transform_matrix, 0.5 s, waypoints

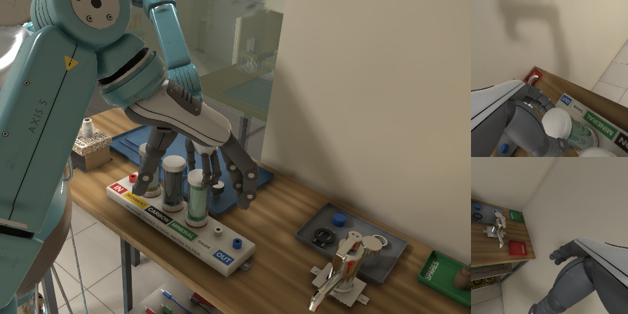R 419 -302 466, 0 0 -100, 100 -1 0, 96, tips 15 -12 123, 21 106 124, 4 106 125. L 428 144 173, 1 0 -100, -58 81 0, 50, tips 15 -15 124, 24 -79 125, 6 -80 126. Base. Camera 425 -706 771, 8 84 -53, 99 -3 10
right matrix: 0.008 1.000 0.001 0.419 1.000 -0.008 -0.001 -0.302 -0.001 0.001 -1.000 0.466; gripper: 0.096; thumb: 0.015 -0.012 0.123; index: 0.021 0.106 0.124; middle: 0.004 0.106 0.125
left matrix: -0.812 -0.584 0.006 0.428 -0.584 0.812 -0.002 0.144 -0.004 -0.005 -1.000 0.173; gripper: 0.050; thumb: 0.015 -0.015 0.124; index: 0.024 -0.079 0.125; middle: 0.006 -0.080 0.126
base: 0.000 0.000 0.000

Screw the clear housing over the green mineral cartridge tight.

right matrix: 0.008 1.000 0.001 0.418 1.000 -0.008 -0.001 -0.302 -0.001 0.001 -1.000 0.466
left matrix: -0.962 -0.275 0.003 0.428 -0.275 0.962 -0.003 0.145 -0.002 -0.004 -1.000 0.172; gripper: 0.034; thumb: 0.018 -0.040 0.119; index: 0.022 -0.065 0.123; middle: 0.006 -0.065 0.122
